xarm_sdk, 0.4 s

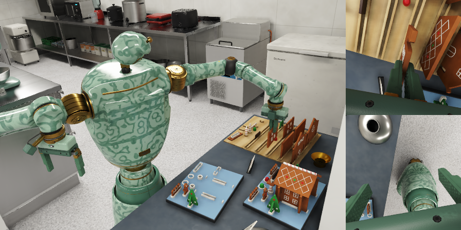R 360 -361 322, 0 0 -100, -76 -65 0, 110. L 415 567 132, 0 1 -100, 94 34 0, 6. Base. Camera 1183 -416 871, -77 44 -47, 53 84 -9
right.set_servo_cartesian([360.3, -360.5, 322.2, 180.0, -0.1, -49.4])
right.set_gripper_position(850)
left.set_servo_cartesian([415.2, 566.9, 131.7, -179.9, -0.5, 110.0])
left.set_gripper_position(46)
base.move(0.0, 0.0, 0.0)

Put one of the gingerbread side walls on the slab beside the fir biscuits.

right.set_servo_cartesian([360.5, -360.6, 322.0, 180.0, -0.1, -49.4])
left.set_servo_cartesian([429.4, 474.2, 157.4, -179.8, -0.2, 126.7])
left.set_gripper_position(45)
base.move(0.0, 0.1, 0.0)
